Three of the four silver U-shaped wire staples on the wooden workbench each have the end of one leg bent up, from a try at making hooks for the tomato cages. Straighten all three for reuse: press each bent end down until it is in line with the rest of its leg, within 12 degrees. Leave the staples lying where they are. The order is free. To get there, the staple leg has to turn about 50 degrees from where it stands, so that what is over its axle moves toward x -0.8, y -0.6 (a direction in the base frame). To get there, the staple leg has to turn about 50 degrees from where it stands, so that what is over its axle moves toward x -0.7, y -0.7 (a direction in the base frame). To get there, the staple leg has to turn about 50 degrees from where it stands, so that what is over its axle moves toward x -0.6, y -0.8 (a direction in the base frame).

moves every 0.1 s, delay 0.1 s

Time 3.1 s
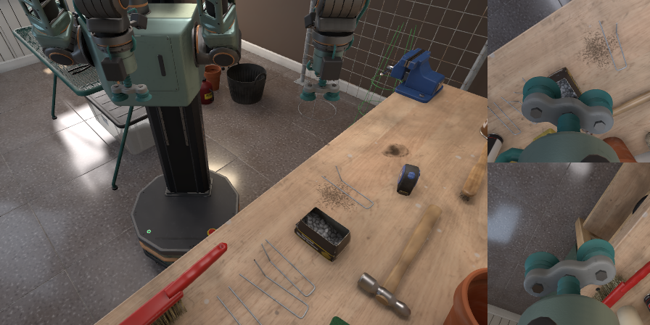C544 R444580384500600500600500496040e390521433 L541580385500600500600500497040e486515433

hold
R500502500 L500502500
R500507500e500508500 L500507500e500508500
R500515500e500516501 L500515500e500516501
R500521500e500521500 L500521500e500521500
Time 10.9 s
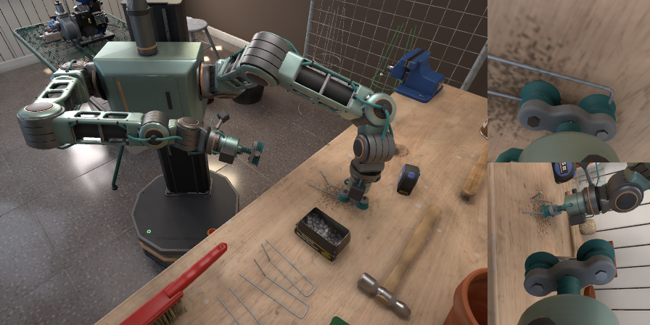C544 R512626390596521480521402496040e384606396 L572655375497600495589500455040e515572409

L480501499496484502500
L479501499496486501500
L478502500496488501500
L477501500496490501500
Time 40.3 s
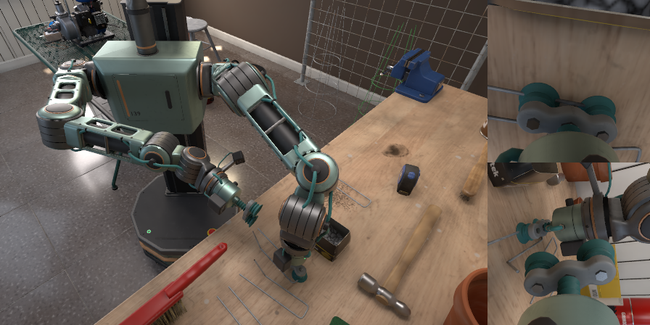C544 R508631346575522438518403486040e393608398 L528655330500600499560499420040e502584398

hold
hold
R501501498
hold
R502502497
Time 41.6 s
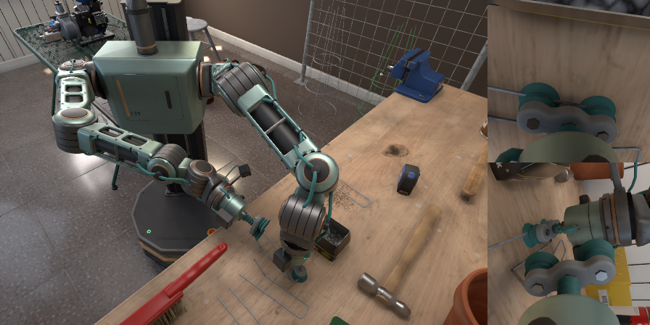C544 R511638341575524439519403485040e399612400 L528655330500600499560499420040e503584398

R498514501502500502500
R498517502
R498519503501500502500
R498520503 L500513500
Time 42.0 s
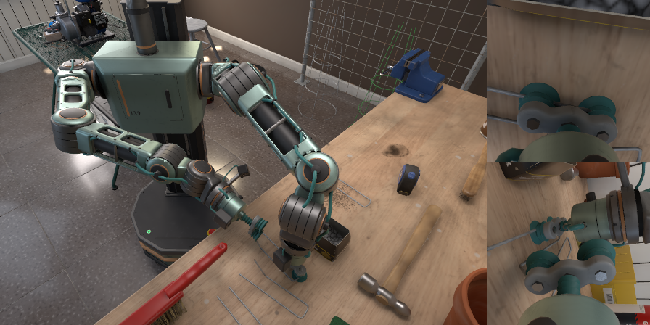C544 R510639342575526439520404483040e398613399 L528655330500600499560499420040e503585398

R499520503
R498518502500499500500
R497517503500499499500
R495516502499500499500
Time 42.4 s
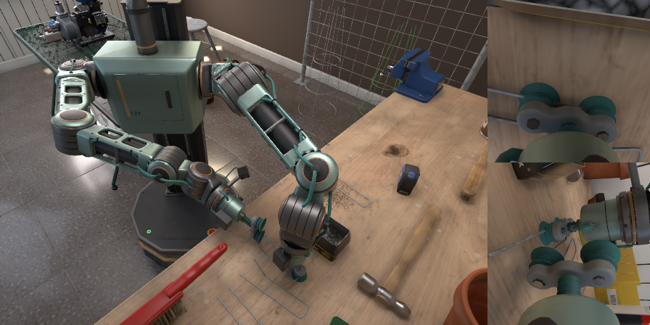C544 R510642344576526440520404483040e398614399 L528655330500600498560499420040e502585398

R497506500498500497500
R498507499498500497500 L500513500501500500500
R498509500497500497500
R498510500497500497500
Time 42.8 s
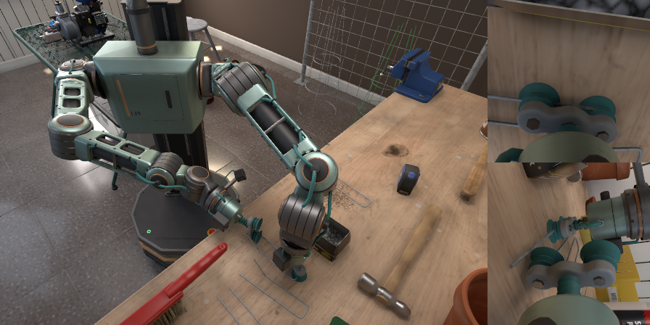C544 R509644345577520439515402487040e395616398 L528655330500600499560499420040e502584398

R498511500497500497500
R498512500497500497500 L500513499
R498514499498500499500e497511498
R499515499500500500500
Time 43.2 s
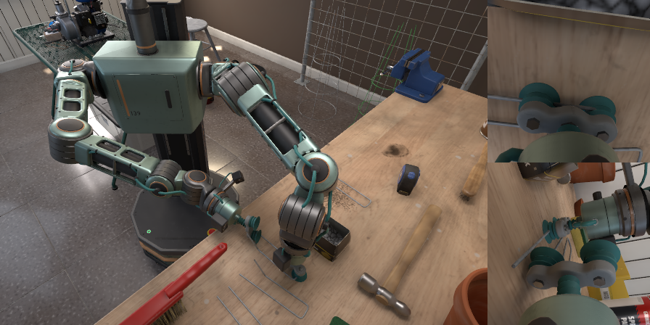C544 R508644345578511438508401493040e394619397 L528655330500600499560499420040e503585398

R499516499500500501500
hold
hold
R498507501501500501500
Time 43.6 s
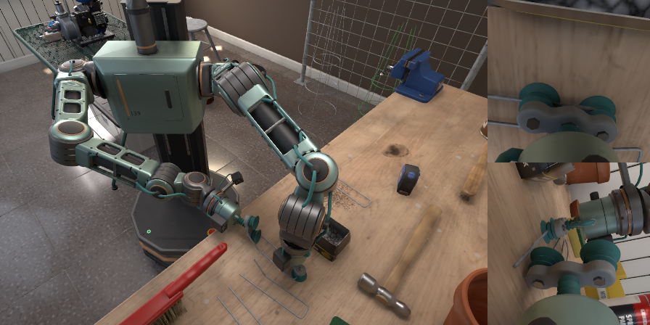C544 R508644346578508437506400494040e393621397 L528655330500600499560499420040e503585398

R494499504501500500500
R487496510
R483493512501501501500
R490482506503505504500
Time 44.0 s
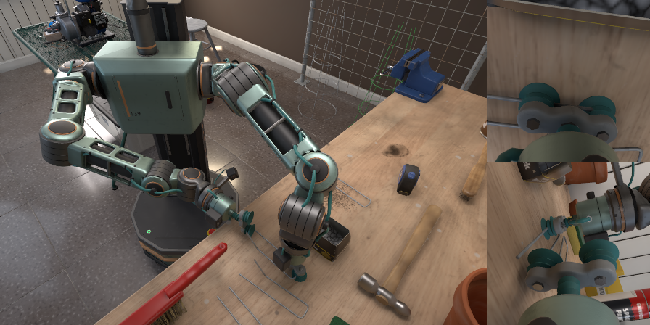C544 R504643349578508437505400494040e389620396 L528655330500600499560499420040e502585398

R499473498505510507500
R510477485506512508500
R517489474507512507500
R513497480505508505500
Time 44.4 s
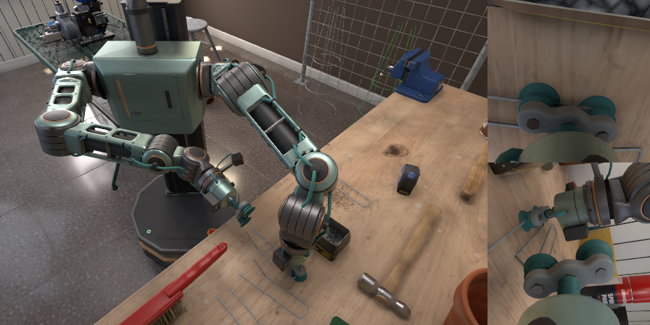C544 R504633346567519428512402486040e390612397 L528655330500600499560499420040e502585398

hold
hold
hold
hold
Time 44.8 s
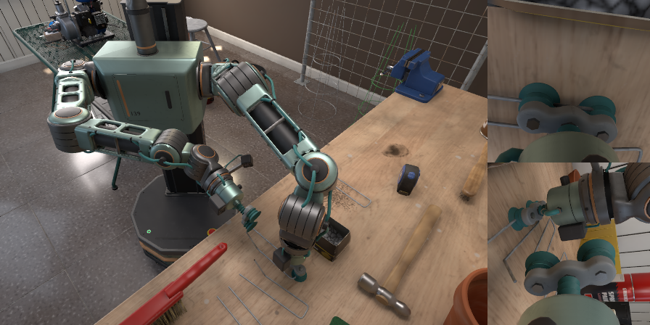C544 R506632343563523426514403482040e397612399 L528655330500600499560499420040e502584398

hold
R502503497
R502504496
R502505496
R502504497
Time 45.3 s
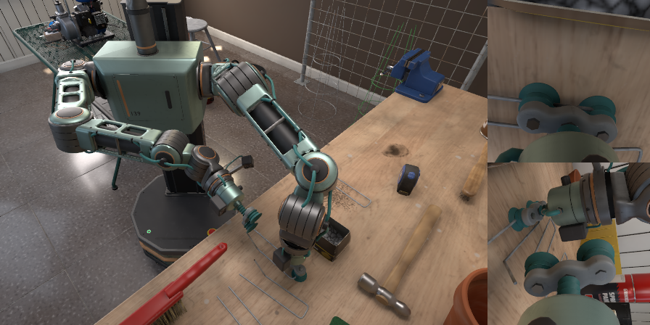C544 R506633343563523425514403482040e398612399 L528655330500600499560499420040e502584398

hold
hold
R503506491500499500500
R504509485500498500500
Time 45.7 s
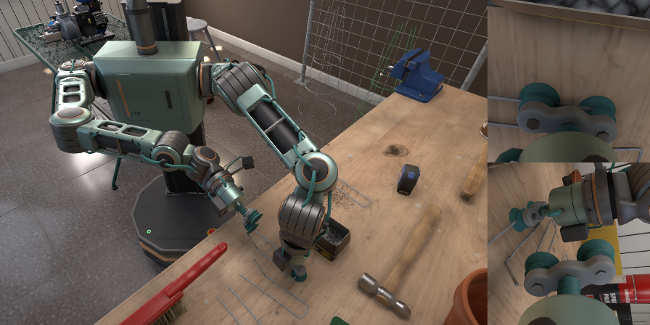C544 R507633343563523426514403483040e398612399 L528655330500600499560499420040e502584398

R503510489500498500500
R500511496
R498509500501500500500
R497507502502500501500
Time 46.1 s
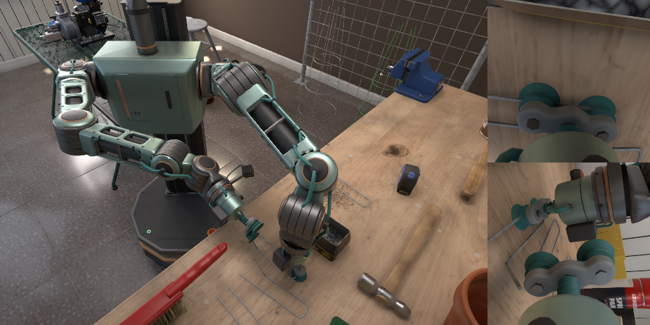C544 R507637340564523427515403483040e399614400 L528655330500600499560499420040e502584398

R498509502502500502500
R498513501502500502500
R499517500502500502500
R499519499502500502500
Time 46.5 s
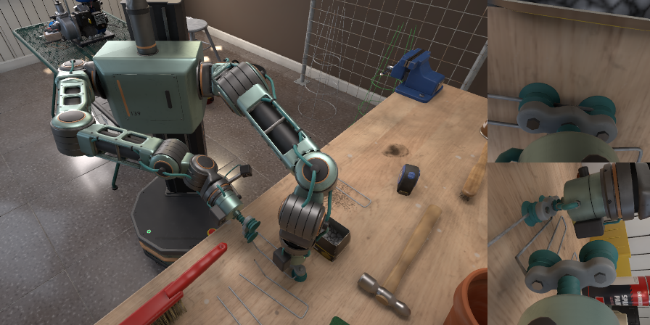C544 R506639341564525427516403481040e398615399 L528655330500600499560499420040e502585398

R499520500
R498520500
R498517502500501501500
R498516502500503501500
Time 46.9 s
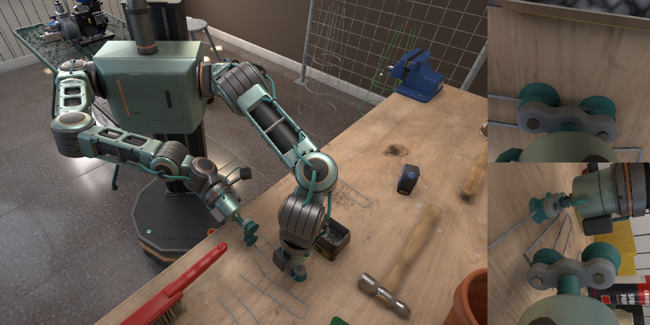C544 R505642341563527427517404479040e398616399 L528655330500600499560499420040e502585398

R498507501499506499500
R498506499498508499500
R499507499498508498500
R499508499497508498500
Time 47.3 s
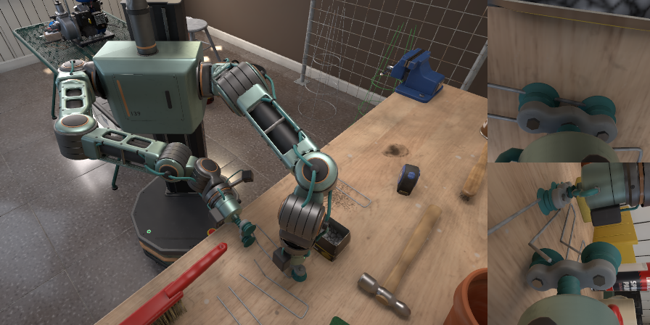C544 R504644342557524421514403481040e398617399 L528655330500600499560499420040e502585398

R499509500497507498500
R499511500497505498500
R500512500496502498500
R500514501496500498500
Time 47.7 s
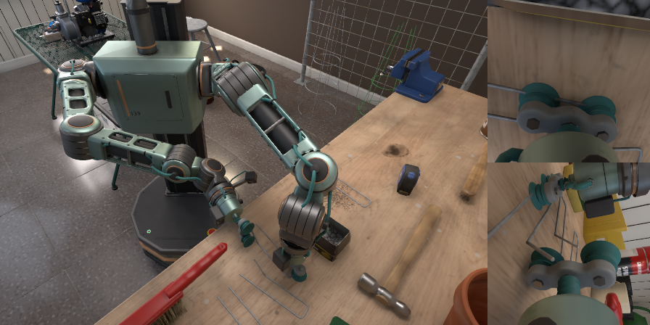C544 R503644343550516415507401486040e401619400 L528655330500600499560499420040e502585398

R500515500498500499500
R501517500499500500500
hold
R502518499501499502500
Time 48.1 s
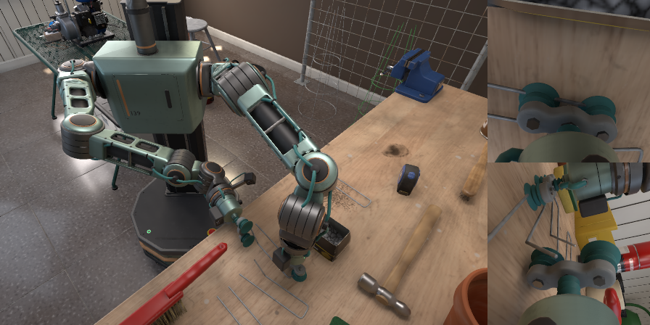C544 R503644343550508414503400492040e401618400 L528655330500600499560499420040e503585398

hold
hold
hold
R498509501501500502500 L500506499
R494501504500500500500 L500499499
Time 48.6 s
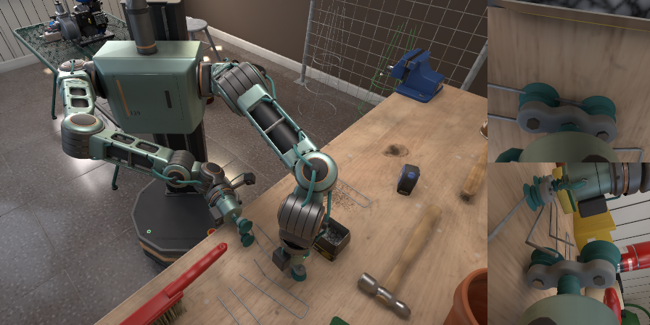C544 R503644343550507414502400493040e401618400 L528655331500600499560499420040e503585398

R487497512 L500491499
R484493518502499501500e479497491 L499486501
R490480513504497503500 L497490504
R500470505505494505500 L495497506
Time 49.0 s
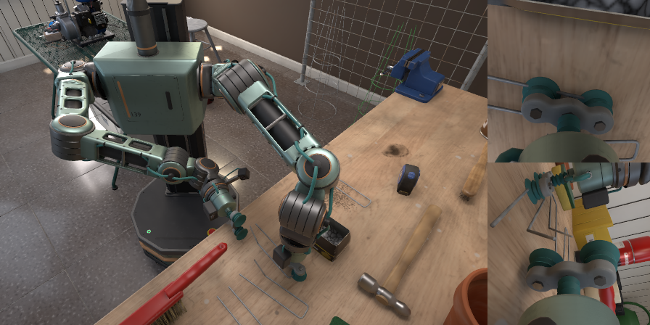C544 R498643348551507414502400493040e394616398 L528652331500600500560500420040e502582400

R517475496506493506500 L497504504
R530487491507493506500 L499510501
R524496494 L501514500
L501515500
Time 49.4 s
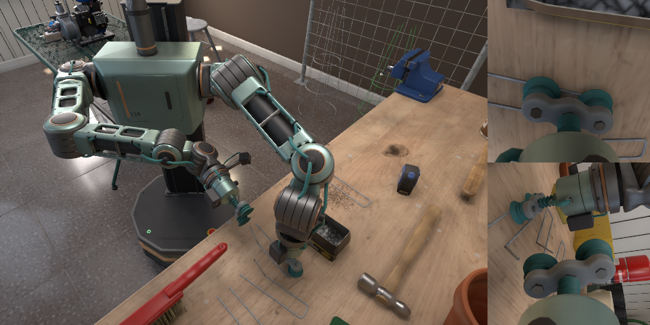C544 R504633347558519421511402484040e396614399 L526653332500600499560499420040e499581400

R500501500500499500500 L499513500
L499512500
L499513500
hold
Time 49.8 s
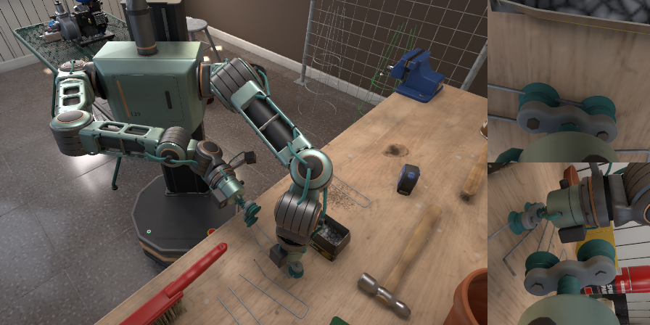C544 R506633347559520422512402484040e398614399 L527655332500600499560499420040e499582399

hold
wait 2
R500501498
R500500499
hold
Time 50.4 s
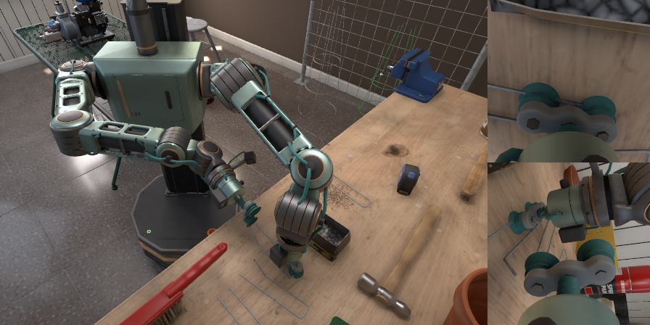C544 R506633347559520422512402484040e398614399 L527655332500600499560499420040e499582399

hold
hold
R507506489
R513511482501501501500
R509512488
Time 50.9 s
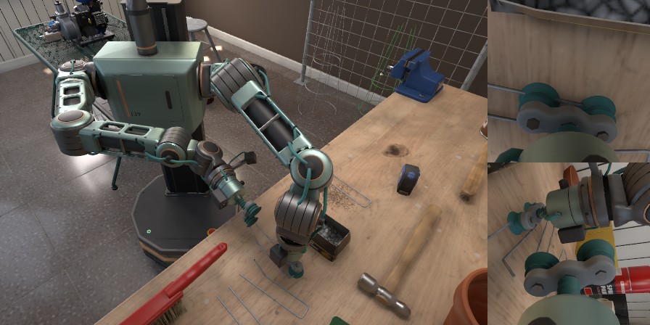C544 R507633346559520422512402484040e399614400 L527655332500600499560499420040e499583399

R502510497
R497507502
R496506504
R497509503502500502500
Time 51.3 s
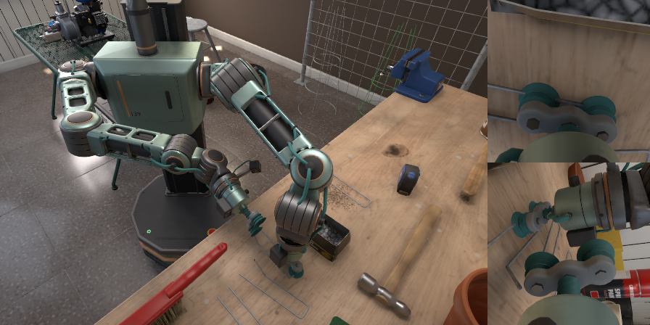C544 R508637344558521421513402483040e402616401 L527655332500600499560499420040e499582399

R498513501504500503500
R499517501505500503500
R498520502504500503500
R499521502502499503500
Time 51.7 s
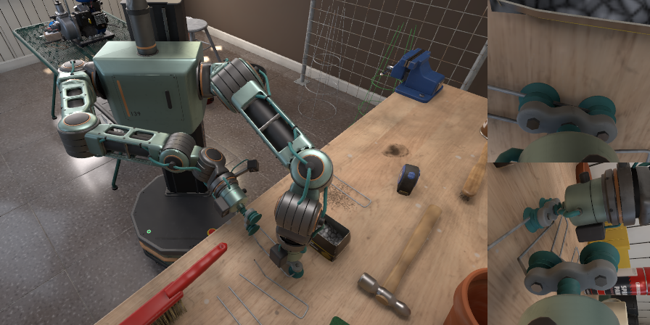C544 R507639345557526422515403479040e401617400 L527655332500600499560499420040e499583399

R499521501501499502500
R499522501
R499522501
hold
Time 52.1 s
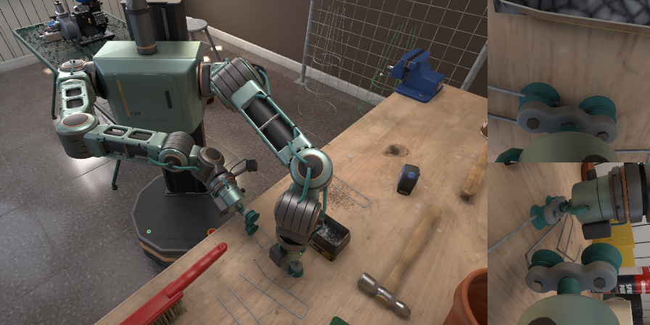C544 R506640346557527423515404477040e400618400 L527655333500600499560499420040e499583399

hold
R501520499
hold
R501520499501501503500
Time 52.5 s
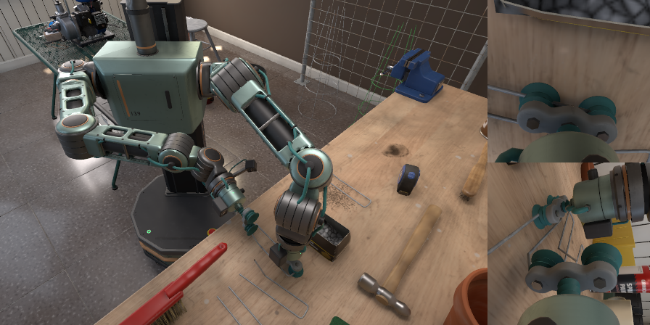C544 R506640347557527423515404478040e400618400 L527655333500600499560499420040e499583399

R499520499501506502500
R498520499501511502500
R498520499500513501500e513516507
R498521499499513501500e511528506 L500514499501501500500
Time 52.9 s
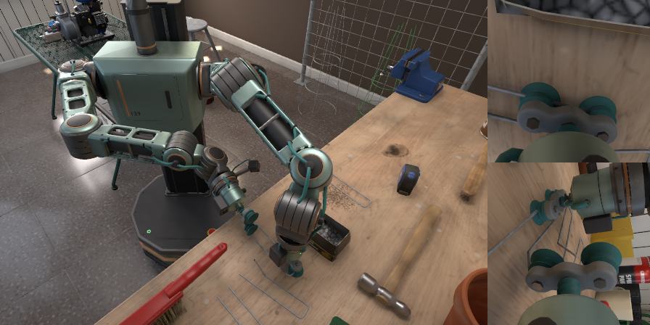C544 R505641347550526417512403477040e402619401 L527655333500600499560499420040e499583399

R498521500498509501500e505529504
R499522500496505500500e501517501
R499521500496502500500 L500513498
R499521500496500500500
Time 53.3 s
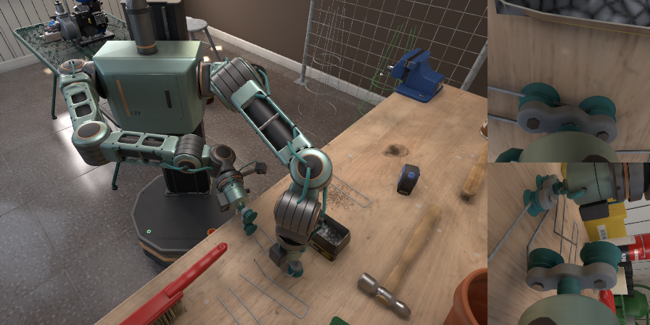C544 R504642347538520410506402481040e405626402 L526655333500600499560499420040e499583399

R500522500496500501500
R500523499496500501500
R501523499497499501500
R501523498498499502500
